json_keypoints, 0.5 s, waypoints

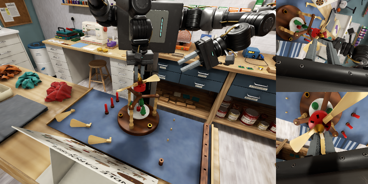R 426 -11 260, -1 1 -100, 25 -97 -1, 14. L 469 163 353, 15 -84 -52, 0 -53 85, 24. Camera 990 40 587, -80 -8 -59, -12 99 3
{"right": {"points": [427.1, -12.2, 380.3, 422.0, 5.3, 260.5, 430.6, -27.4, 260.1]}, "left": {"points": [450.6, 263.5, 415.7, 468.9, 151.1, 371.9, 468.9, 174.5, 334.2]}}

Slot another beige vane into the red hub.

{"right": {"points": [442.3, -57.8, 418.2, 440.6, -40.5, 298.3, 444.3, -74.1, 298.1]}, "left": {"points": [450.2, 263.3, 415.9, 468.6, 150.9, 372.1, 468.5, 174.4, 334.4]}}
